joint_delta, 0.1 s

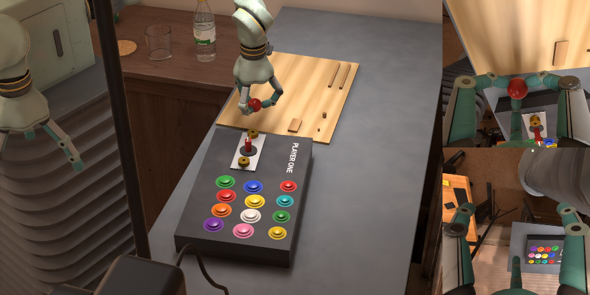R joints 103 42 -72 138 -107 125 146, 305 -168 274, 0 0 -100, 0 100 0, 142, tips 0 -82 147, 71 41 147, -71 41 147. L joints 93 87 -108 128 -127 93 60, 312 422 66, 0 0 -100, 70 71 -1, 29, tips 0 24 132, 18 -11 132, -20 -12 132. Torso joints 410. Base. Camera 1208 -625 1022, -55 57 -61, 74 67 -5

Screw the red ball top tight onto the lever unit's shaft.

R500500497502500496503500 L556444476508512527673486t500497499i496502498m504502498 T502 B500500500
